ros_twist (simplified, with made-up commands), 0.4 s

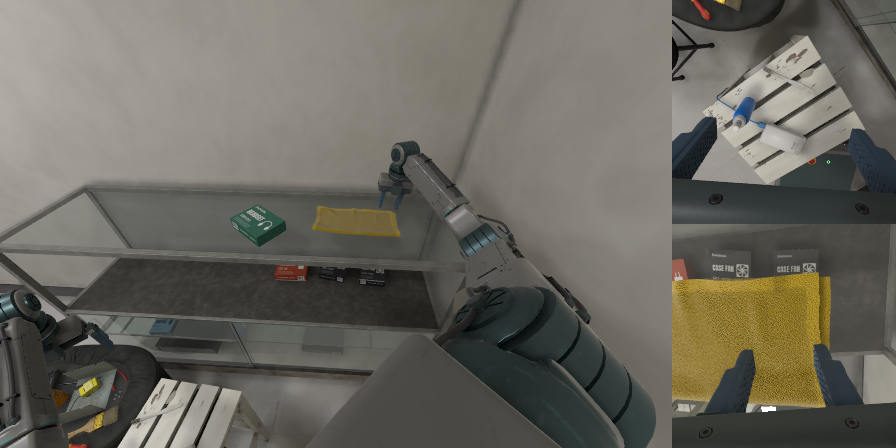R 546 -703 1114, 14 1 -99, -70 -70 -11, 48. L 724 239 991, 0 0 -100, 0 -100 0, 110. Camera 119 -60 1617, 58 -52 -62, -67 -75 0

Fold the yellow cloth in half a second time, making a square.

right_twist: {linear: {x: -0.003, y: -0.004, z: 0.000}, angular: {x: 0.01, y: 0.00, z: -0.02}}
right_gripper: {position: 0.048}
left_twist: {linear: {x: 0.000, y: 0.000, z: 0.000}, angular: {x: 0.00, y: 0.00, z: 0.00}}
left_gripper: {position: 0.110}
